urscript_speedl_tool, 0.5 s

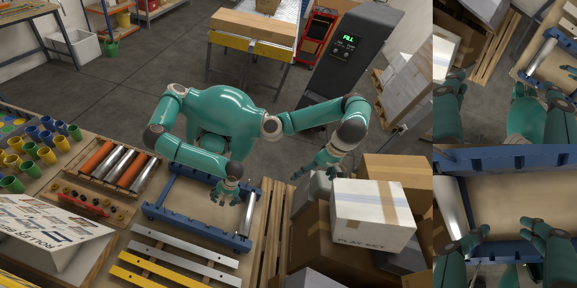R 133 807 410, 0 100 2, -95 0 31, 51, tips 0 -34 145, 12 33 147, -12 33 147. L 434 593 421, 0 100 0, -99 0 -15, 126, tips 0 75 145, 12 -74 147, -12 -74 147. Base. Camera 930, 9 73 67, 99 -12 0

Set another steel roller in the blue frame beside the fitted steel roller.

speedl(in_tool([0.008, 0.288, 0.002, 0.00, 0.00, 0.00]), a=5) # right
rq_move(153) # right
set_thumb([0.000, 0.000, 0.000]) # right
set_index([0.000, 0.000, 0.000]) # right
set_middle([0.000, 0.000, 0.000]) # right
speedl(in_tool([0.000, 0.000, 0.000, 0.00, 0.00, 0.00]), a=5) # left
rq_move(0) # left
set_thumb([0.000, 0.000, 0.000]) # left
set_index([0.000, 0.000, 0.000]) # left
set_middle([0.000, 0.000, 0.000]) # left
set_base([0.000, 0.000, 0.000])
